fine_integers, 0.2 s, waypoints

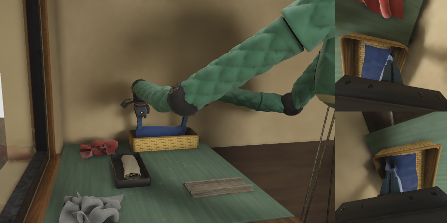R 840 -201 106, 28 -4 -96, -71 66 -24, 2. L 995 -29 99, 19 -18 -97, 72 -64 26, 2. Base. Camera -20 1178 467, 56 -81 -18, -82 -57 1
83972,-20096,10592,-11752,26361,-2204,169,99529,-2937,9896,26421,11831,1498,241,0,0,0

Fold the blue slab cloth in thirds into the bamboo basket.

83077,-19277,10221,-11675,26160,-2456,319,98774,-2159,9603,26543,11718,1643,362,-8,5,3
